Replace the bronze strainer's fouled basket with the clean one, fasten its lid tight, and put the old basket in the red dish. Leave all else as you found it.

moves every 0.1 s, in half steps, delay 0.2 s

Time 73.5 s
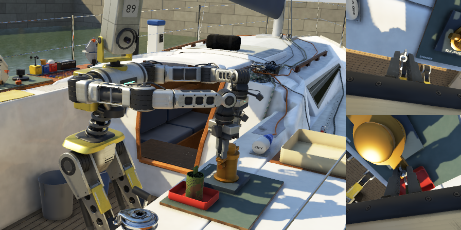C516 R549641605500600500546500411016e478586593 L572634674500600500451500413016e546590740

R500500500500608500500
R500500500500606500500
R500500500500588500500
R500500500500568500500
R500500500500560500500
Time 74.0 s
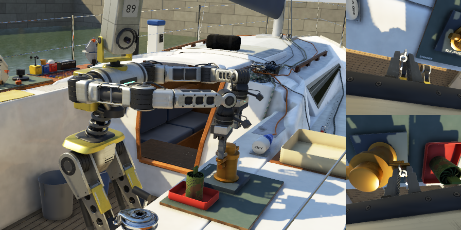C516 R549641605500600500453500412015e478586593 L572634674500600500451500413016e546590740

R500500500500560500500
R500500500500560500500
R500500500500560500500
R500500500500560500500
R500500500500562500500e502492501
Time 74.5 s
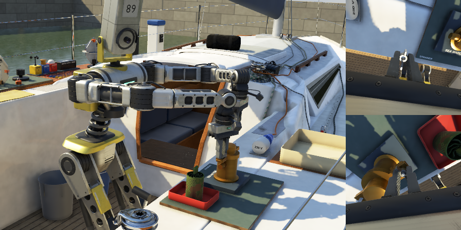C516 R549641605500600500414500448015e478586593 L572634674500600500451500413016e546590740

R500500500500562500500
R500500500500560500500
R500500500500548500500
R500500500500534500500
R500500500500528500500
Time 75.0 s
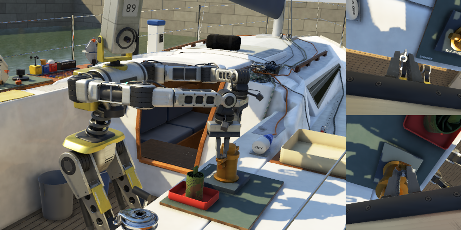C516 R549641605500600500400500494016e477585593 L572634674500600500451500413016e546590740

R500500500500528500500
R500500500500528500500
R500500500500498500500
hold
hold
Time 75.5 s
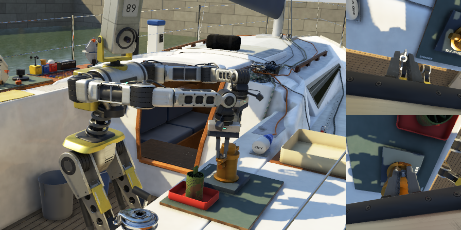C516 R549641605500600500400500505015e477585593 L572634674500600500451500413016e546590740

hold
hold
R500500500500500500521
hold
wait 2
R500496500 L499500497
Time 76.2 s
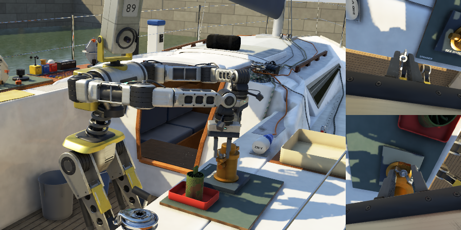C516 R549641605500600500400500504036e477585593 L572634674500600500451500413016e546590740

R500476500 L495498478
R500450500 L492496454
R495428490496494499500 L488494427
R486420477490484501506 L485496409
R477438459478464497500 L483494401
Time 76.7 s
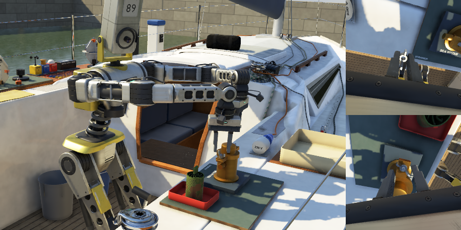C516 R548632605500600499400500502036e477580593 L570633664500600500451500413016e546589731

R472464444466442494505 L485494399
R470480433459432490500 L485494406
R469484430458430484505 L487498417
R469486430462430478500 L492514447
R472484434465430473505 L498530477
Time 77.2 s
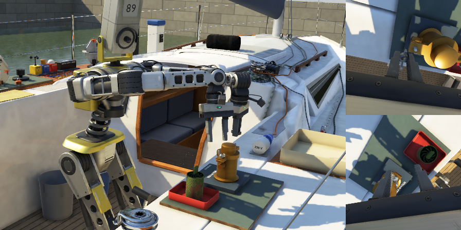C516 R541621589516594471412500452052e464571581 L566632639500600500451500413016e542587706

R473484439470430469500 L501526496
R472484444474430466503
R472486448479436467500
R478486457485446469500
R488490475491466480500
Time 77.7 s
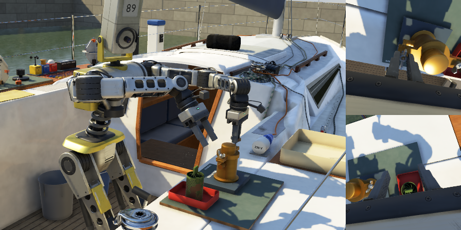C516 R533617572562574473460500408060e431576563 L566636636500600500451500413016e541589703

R495496492
hold
hold
hold
hold
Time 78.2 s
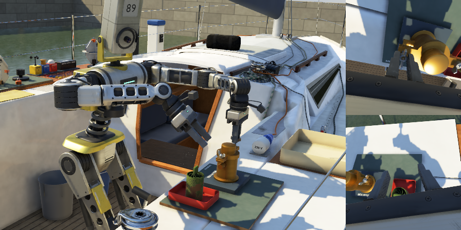C516 R531615569572567480474499403060e422580562 L566636636500600500451500413016e541589703

R501500498
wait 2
R500502500
Re497492501
hold
L500504500
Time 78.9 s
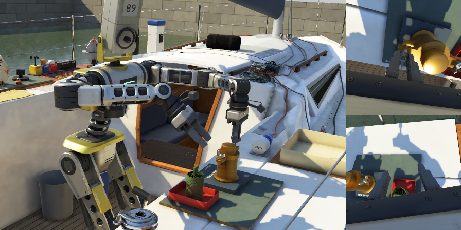C516 R532615569572567480474500403060e422579562 L566636636500600500451500413016e541589703

L501510498
L501516498
L498518499
L500518500
L502508501
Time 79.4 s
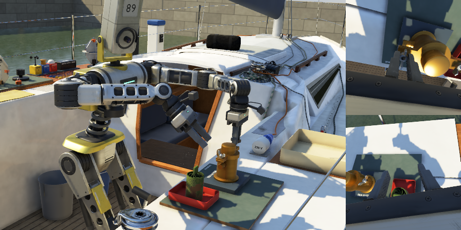C516 R531615569572567480474500403060e422579562 L566638636500600500452500413016e541590703

hold
hold
L501504498500546500500
L501504498500590500500
L501504498500606500500
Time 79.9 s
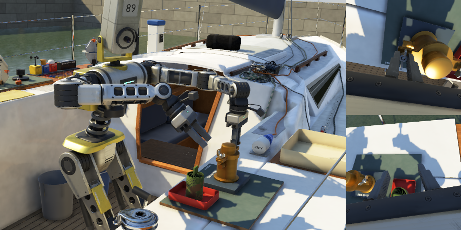C516 R531615569572567480474499403060e422579562 L566640636500600500440500420016e541591703

L501504498500608500500
L501504498500610500500
L501504498500602500500
L501504498500564500500
L501504498500524500530
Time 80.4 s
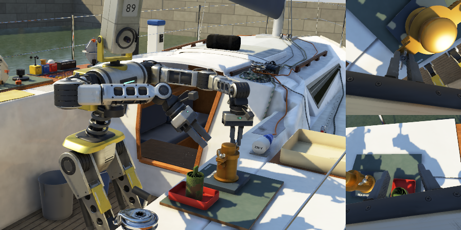C516 R531615569572567480474499403060e422579562 L566640636500600500400500505016e541590703

hold
hold
hold
L502496504
L518490519500492500500
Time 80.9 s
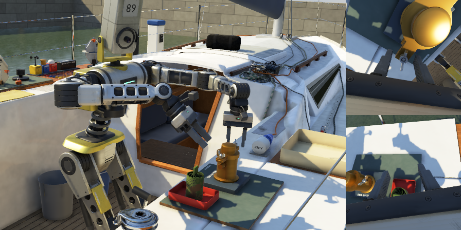C516 R532615569572567480474499403060e422579562 L566641636500600500401500516046e541590703

L535484535500482500500
L541488529500478500500
L538496511500478500500
L534500489500478500500
L529500474500478500500
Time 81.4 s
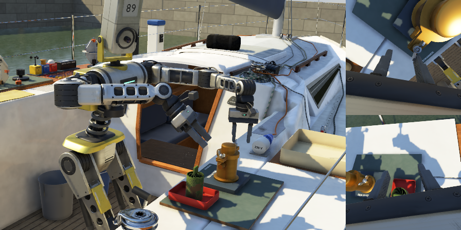C516 R531615569572567480474499403060e422579562 L573638641500600500400500501046e542589705

L512500460501478498500
L495500456499478497500
L477500466498478499500
L468500484500478500500
L462500506500478500500
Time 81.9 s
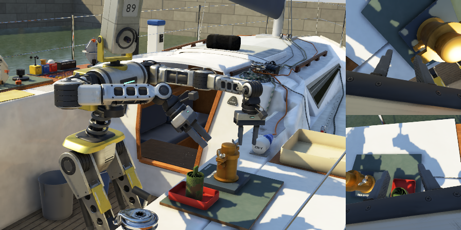C516 R532616569572567480474500403060e422579562 L575638633500600500402500480045e535588693

L460500524500478500500
L471502541499478502500
L485502552499478502500
L503502550502478501500
L519500536502478501500
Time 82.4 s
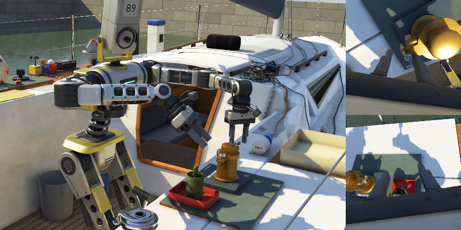C516 R532615569572567480474500403060e422579562 L568638640501600500408500460046e542590708

L531500515502478501500
L540500500500478500500
L536500481500478500500
L525502466500478500500
L505500460501478498500
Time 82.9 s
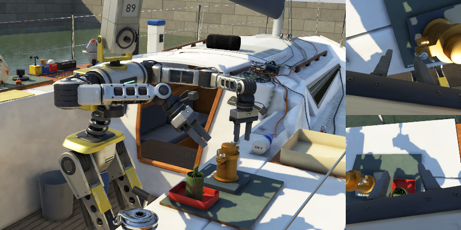C516 R532615569572567480474499403060e422579562 L575638643500600500419500442046e542589706

L485500464501478498500
L470500480498478499500
L457500496498478499500
L452502514500478500500
L457502529499480502500
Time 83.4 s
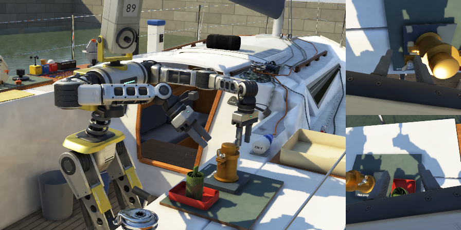C516 R532615569572567480474499403060e422579562 L571638636501600500433501426045e540589702

L473500542499480502500
L492500545500478500500
L513500535502478501500
L530500524502478501500
L541500507502476501500
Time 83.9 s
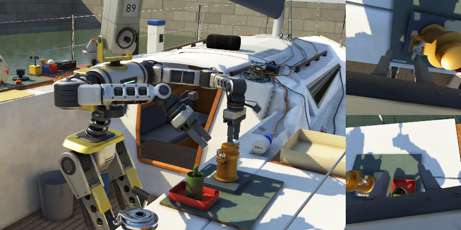C516 R531615569572567480474500403060e422579562 L565639645500600500449500414046e544590714

L543502490500478500500
L534500474501478498500
L516500465501478498500
L491500463498478499500
L472500470498478499500
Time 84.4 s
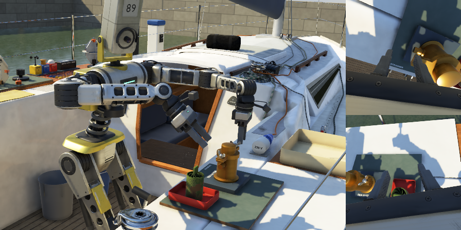C516 R532615569572567480474499403060e422579562 L573639642500600501468501405045e542590706

L456500483498478499500
L446500498500478500500
L450500518500478500500
L463500531500478500500
L486502536499478502500
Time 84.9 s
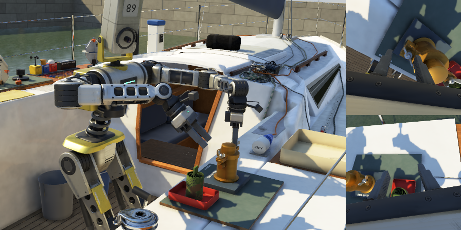C516 R532615569572567480474500403060e422579562 L562639640501600500489500401046e543591709

L506502535501480503500
L526502529502478501500
L540502519502478501500
L543502500502478501500
L537500484500478500500
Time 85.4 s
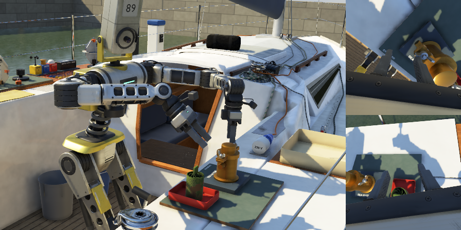C516 R531615569572567480474500403060e422579562 L565639647500600500510500400046e545591716

L516500468500478500500
L496500462501478498500
L477500461499478497500
L461500468498478499500
L450500484498478499500
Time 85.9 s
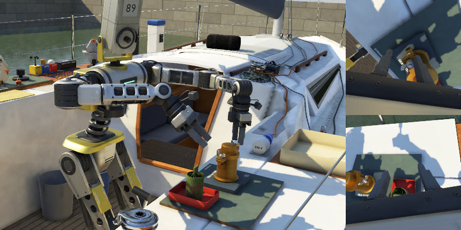C516 R532615569572567480474499403060e422579562 L567639640500600501531501405045e542591707

L454502497500480500500
L499504494
L539506485
L535508487
L513510494500500500500
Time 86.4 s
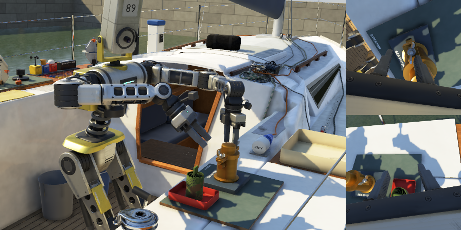C516 R532615569572567480474499403060e422579562 L564640636500600500543500410046e541591704

hold
hold
L500500500500500500460
L500500500500500500460
L500500500500500500469
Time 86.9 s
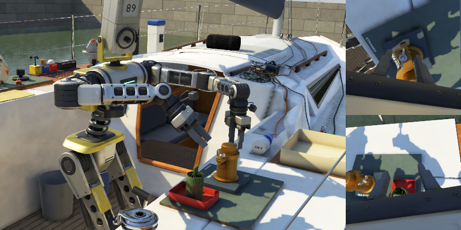C516 R532615569572567480474499403060e422579562 L566641636500600500543500410031e541591703

hold
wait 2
L501500498498544499500
L501500498498590499500
L501500498500608500500
L501500498500608500500
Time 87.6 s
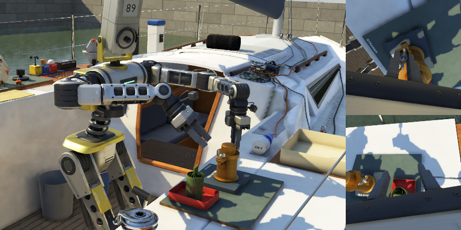C516 R532615569572567480474499403060e422579562 L566641636500600501522501402015e541591703

L501500498500608500500
L501500498500606500500
L501500498500588500500
L501500498500568500500
L500500500500560500500
